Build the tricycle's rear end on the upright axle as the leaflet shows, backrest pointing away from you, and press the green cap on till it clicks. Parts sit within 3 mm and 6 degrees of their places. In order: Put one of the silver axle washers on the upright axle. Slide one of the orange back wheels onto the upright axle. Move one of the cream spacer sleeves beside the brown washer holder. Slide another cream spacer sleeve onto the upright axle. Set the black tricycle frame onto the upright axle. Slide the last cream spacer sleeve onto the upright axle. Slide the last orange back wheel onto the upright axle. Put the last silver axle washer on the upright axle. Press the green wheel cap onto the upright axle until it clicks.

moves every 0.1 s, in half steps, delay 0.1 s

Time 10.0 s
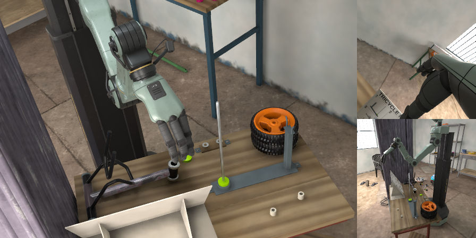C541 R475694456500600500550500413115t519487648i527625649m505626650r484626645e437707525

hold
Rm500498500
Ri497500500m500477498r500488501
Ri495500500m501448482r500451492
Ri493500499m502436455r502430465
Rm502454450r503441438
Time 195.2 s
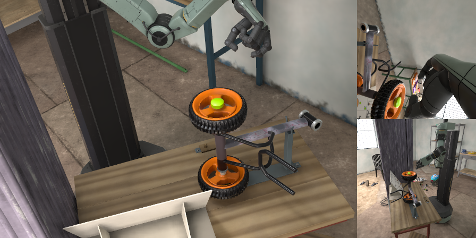C541 R526695540451565441577500436030t522522629i522590630m508553590r487548579e462706606

hold
hold
hold
hold
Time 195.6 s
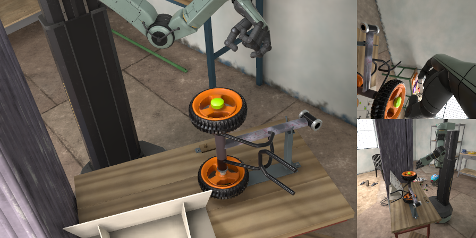C541 R526695540451565441577500436030t522522629i522590630m508553590r487548579e462707606

hold
hold
hold
hold
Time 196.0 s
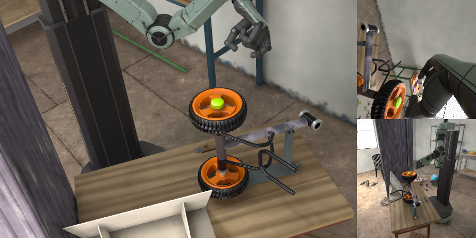C541 R526695540451565441577500436030t522522629i522590630m508553590r487548579e462707606

hold
hold
hold
hold
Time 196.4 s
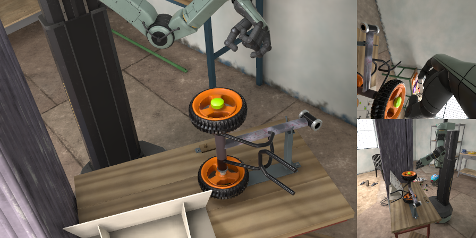C541 R526695540451565441577500436030t522522629i522590630m508553590r487548579e462707606

done
